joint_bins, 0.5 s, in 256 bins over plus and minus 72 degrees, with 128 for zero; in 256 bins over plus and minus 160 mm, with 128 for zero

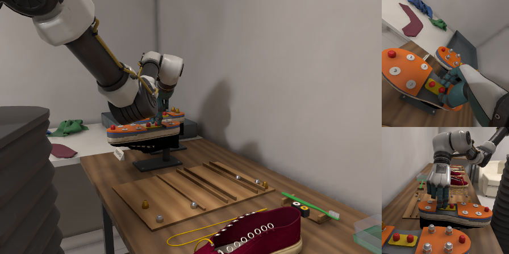R joints 37 22 73 36 -78 -27, 601 -359 169, 0 0 -100, 93 37 0, 22, tips 15 28 124, 24 65 125, 6 65 125, -9 39 64, -21 38 57. Torso joints 419. Base. Camera -530 -368 418, 97 -10 -24, -10 -99 -1

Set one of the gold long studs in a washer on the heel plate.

129 129 131 128 124 130 59 128 128 128 128 128 128 128 128 128 127 128 129 128 129 129 128 128 128 128
